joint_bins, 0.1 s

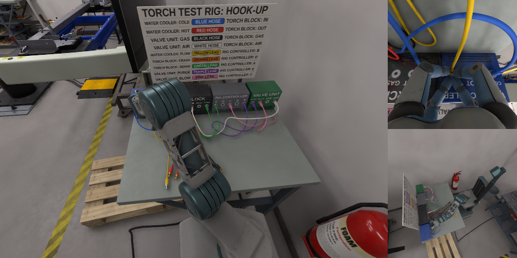R joints -41 8 28 105 21 7 -24, 703 294 86, 69 1 -72, 50 71 49, 7, tips 0 -20 155, 14 0 153, 0 7 150, -10 0 151. Torso joints 577. Base. Head -6 49. Camera 16 156 687, 66 -7 -75, -10 -100 0

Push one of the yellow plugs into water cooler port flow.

128 128 129 127 128 128 128 0 128 128 128 128 128 128 128 128 128 128 128 128 128 128 128 128 128 128
